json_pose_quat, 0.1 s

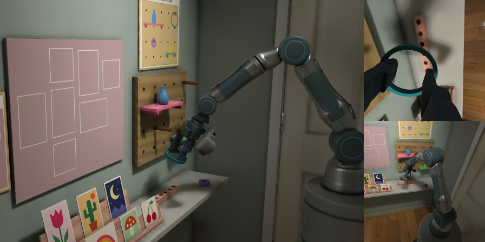R 579 332 196, 37 21 -90, -92 22 -33, 47. Base. Camera -457 1544 665, 63 -75 -19, -76 -65 2
{"arm": {"position": [0.579, 0.332, 0.196], "rotation": [0.216, -0.623, 0.751, -0.039], "gripper": 0.047}, "base": [0.000, 0.000, 0.000]}

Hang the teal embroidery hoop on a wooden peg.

{"arm": {"position": [0.585, 0.302, 0.224], "rotation": [0.281, -0.570, 0.771, -0.046], "gripper": 0.055}}
